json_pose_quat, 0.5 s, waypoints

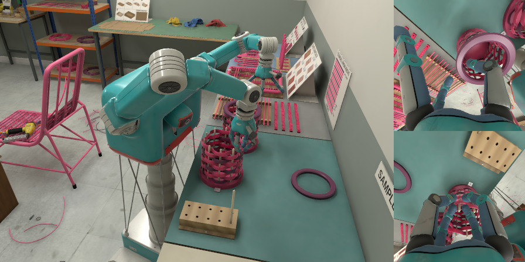R 418 -78 255, 0 1 -100, -99 10 0, 18, tips 0 -16 123, 16 0 123, 0 16 123, -16 0 123. L 352 348 281, 1 -1 -100, 28 -96 1, 39, tips 0 26 123, 95 0 110, 0 -26 123, -95 0 109. Base. Camera 680 -919 880, -39 74 -54, 88 47 2
{"right": {"position": [0.418, -0.078, 0.255], "rotation": [0.003, -0.671, 0.742, 0.001], "gripper": 0.018, "thumb": [0.000, -0.016, 0.123], "index": [0.016, 0.000, 0.123], "middle": [0.000, 0.016, 0.123], "ring": [-0.016, 0.000, 0.123]}, "left": {"position": [0.352, 0.348, 0.281], "rotation": [0.003, 0.990, 0.140, 0.003], "gripper": 0.039, "thumb": [0.000, 0.026, 0.123], "index": [0.095, 0.000, 0.110], "middle": [0.000, -0.026, 0.123], "ring": [-0.095, 0.000, 0.109]}, "base": [0.000, 0.000, 0.000]}

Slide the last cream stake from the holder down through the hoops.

{"right": {"position": [0.460, -0.229, 0.227], "rotation": [0.002, -0.671, 0.742, 0.000], "thumb": [0.000, -0.015, 0.124]}, "left": {"gripper": 0.040, "thumb": [0.000, 0.027, 0.124], "index": [0.097, 0.000, 0.108], "ring": [-0.097, 0.000, 0.107]}}
